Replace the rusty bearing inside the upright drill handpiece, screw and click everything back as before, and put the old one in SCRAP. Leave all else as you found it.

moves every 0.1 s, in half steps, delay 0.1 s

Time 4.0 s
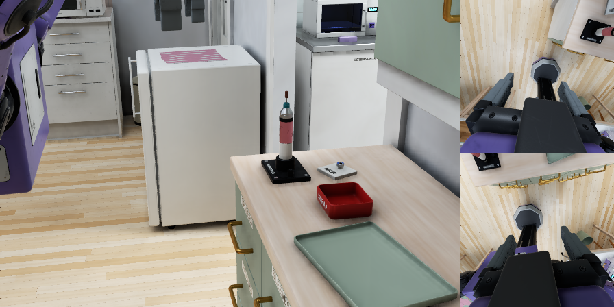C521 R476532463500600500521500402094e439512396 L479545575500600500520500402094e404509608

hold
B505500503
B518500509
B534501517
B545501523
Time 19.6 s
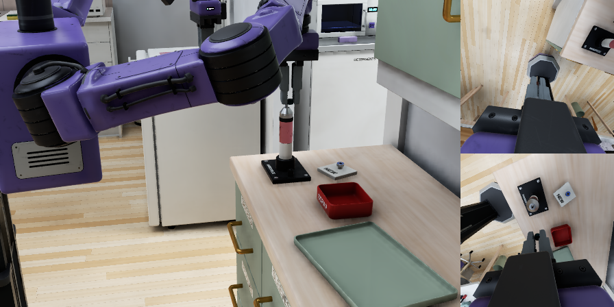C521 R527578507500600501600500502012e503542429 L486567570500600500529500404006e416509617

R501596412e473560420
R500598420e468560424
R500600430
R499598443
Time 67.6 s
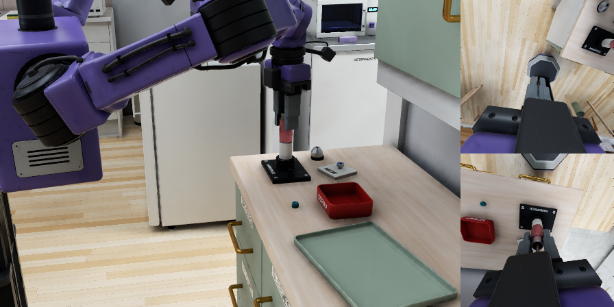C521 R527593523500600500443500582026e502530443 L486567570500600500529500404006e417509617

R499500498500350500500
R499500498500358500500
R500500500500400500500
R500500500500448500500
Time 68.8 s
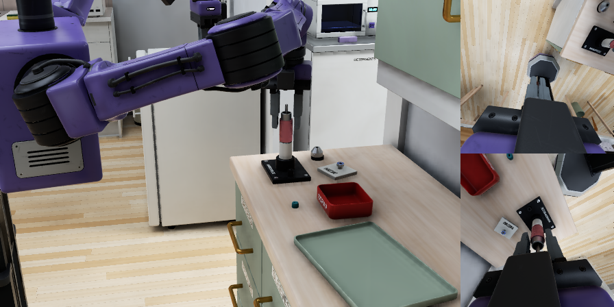C521 R527593523500600500404500528034e504537442 L486567570500600500529500404006e417509617

R500498500500642500500
R500498500500642500500e482454509
R500500500500644500500
R500500500500644500500
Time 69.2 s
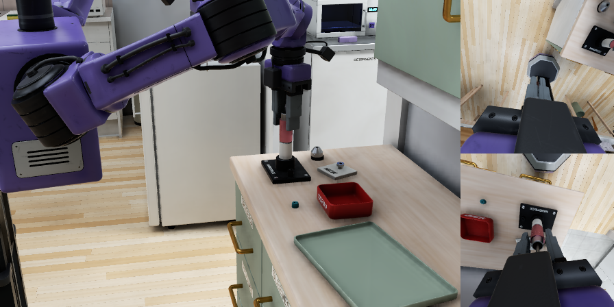C521 R527593523500600500458500591034e501528444 L486567570500600500529500404006e417509617

R500500500500644500500e475452516
R500498500500642500500
R499498498500642500500
R499498498500642500500
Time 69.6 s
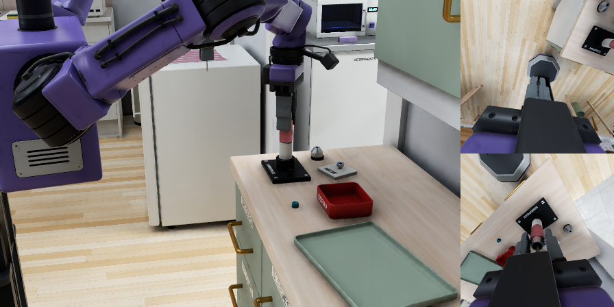C521 R527593523500600500541500591034e497520447 L486567570500600500529500404006e417509617

R500500500500642500500e466456528
R500500500500642500500
R500500500500642500500
R500498500500642500500
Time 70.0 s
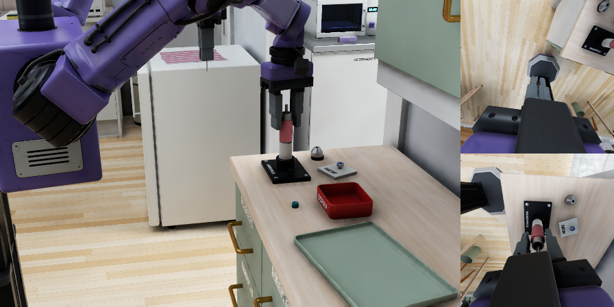C521 R527593523500600500596500529034e491512452 L485567570500600500529500404006e417509617

R500498500500642500500e459464541
R500498500500644500500
R500500500500644500500
R500500500500642500500
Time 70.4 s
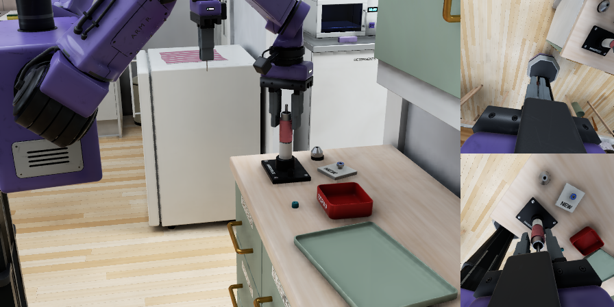C521 R527593523500600500584500446034e484505459 L485567570500600500529500404006e417509617

R500500500500638500500
R500498500500618500500e466484538
R500498500500592500466
R502500499500556500500
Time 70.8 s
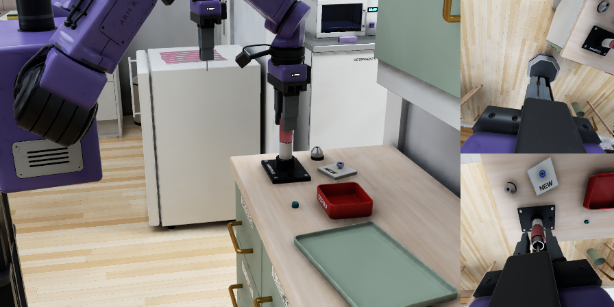C521 R527593523500600500518500402034e476501468 L485567570500600500529500404006e417509617

hold
hold
R500500500502492499500
R500500500503450500500
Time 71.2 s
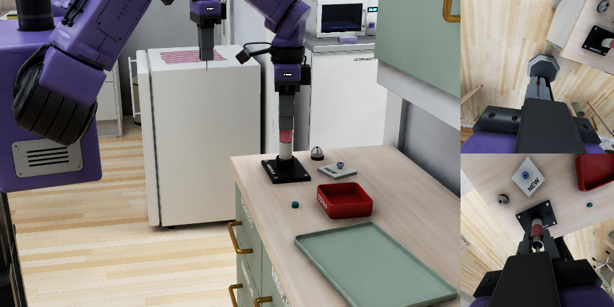C521 R527593523500600499494499400026e474501470 L485567570500600500529500404006e417509617

R500500500501402502500
R500500500501368502500
R500500500500354500500
R500500500500352500500e551530444
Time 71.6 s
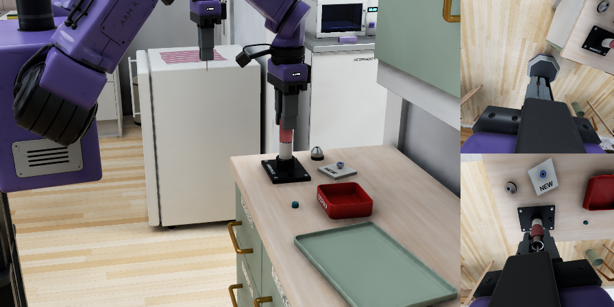C521 R527593523500600500539500408026e478502465 L485567570500600500529500404006e417509617

R500500500500350500500
R500500500501352502500
R498500501501350502500
R498500501500350500500
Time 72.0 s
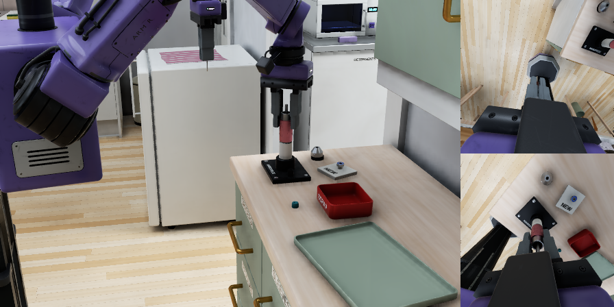C521 R527593523500600500596500472026e486507456 L486567570500600500529500404006e417509617

R498500501500350500500e543550460
R498500501500352500500
R498500501501352502500
R498500501501352502500
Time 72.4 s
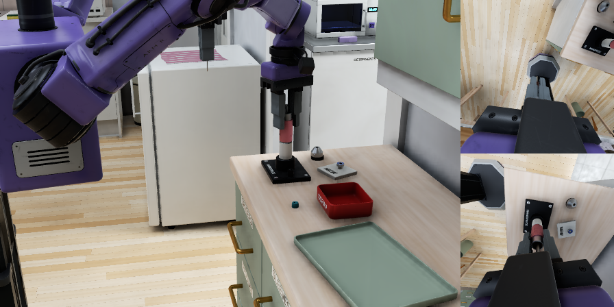C521 R527593523501600500582500558026e493515449 L486567570500600500529500404006e417509617

R498500501501350502500e532554473
R498500501500350500500
R498500501500350500500e528556481
R498500501500350500500
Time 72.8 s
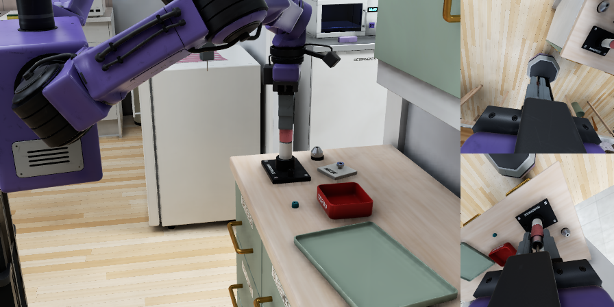C521 R527593523500600500506500600026e499524445 L486567570500600500529500404006e417509617

R498500501500350500500
R497498500500352500500e519552488
R499496498500352500500
R499496498500352500500
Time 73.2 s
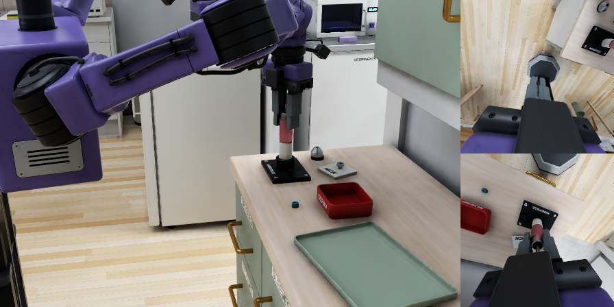C521 R527593523500600500426500567026e503532443 L486567570500600500529500404006e417509617

R499494498500358500500e515548496
R500498500500400500500
R500500500500448500500
hold
